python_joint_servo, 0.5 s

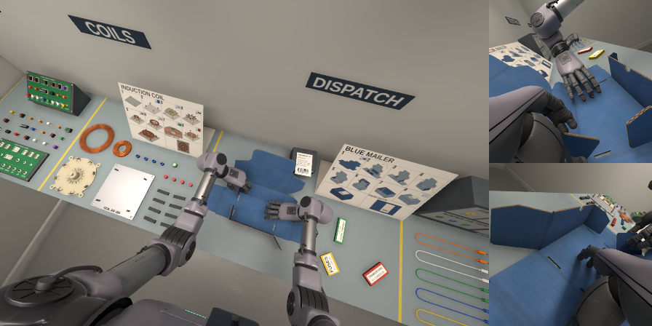R joints 3 -4 75 32 -85 -102, 345 -142 857, -2 -1 -100, -14 99 -1, 96, tips 15 -38 106, 29 133 104, 5 134 105, -19 133 102, -45 124 83. L joints 11 -4 75 43 -90 -81, 402 93 921, -17 -18 -97, -12 98 -16, 39, tips 15 -20 125, 23 -74 125, 5 -74 125, -11 -40 66, -27 -38 60. Torso joints 701. Base. Camera 214 15 1788, 35 10 -93, 28 -96 0
right.servo_j([0.052, -0.076, 1.308, 0.554, -1.490, -1.773])
right.gripper.move(0.096)
right.move_thumb(0.015, -0.038, 0.106)
right.move_index(0.029, 0.133, 0.104)
right.move_middle(0.005, 0.134, 0.105)
right.move_ring(-0.019, 0.133, 0.102)
right.move_little(-0.045, 0.124, 0.083)
left.servo_j([0.183, -0.071, 1.307, 0.752, -1.565, -1.417])
left.gripper.move(0.039)
left.move_thumb(0.015, -0.020, 0.125)
left.move_index(0.023, -0.074, 0.125)
left.move_middle(0.005, -0.074, 0.125)
left.move_ring(-0.011, -0.040, 0.066)
left.move_little(-0.027, -0.038, 0.060)
torso.move(0.701)
base.move(0.000, 0.000, 0.000)

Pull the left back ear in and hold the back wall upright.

right.servo_j([0.049, -0.117, 1.274, 0.431, -1.455, -1.758])
right.move_thumb(0.015, -0.039, 0.106)
right.move_middle(0.005, 0.123, 0.114)
right.move_little(-0.045, 0.125, 0.081)
left.servo_j([0.178, -0.067, 1.316, 0.754, -1.569, -1.414])
left.gripper.move(0.020)
left.move_thumb(0.015, -0.030, 0.125)
left.move_index(0.022, -0.064, 0.125)
left.move_middle(0.005, -0.065, 0.125)
torso.move(0.700)
